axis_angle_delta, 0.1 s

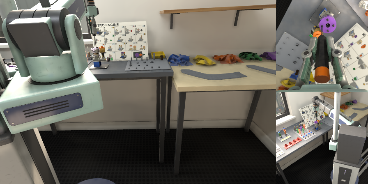R 290 511 1084, 1 0 -100, -25 97 0, 17. Base. Camera 68 -543 1161, 39 81 -44, 89 -45 -5

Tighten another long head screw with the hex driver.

position: 0.0 0.0 -0.3; rotation: 0.00 0.00 -1.00 43.0; gripper: 0.0
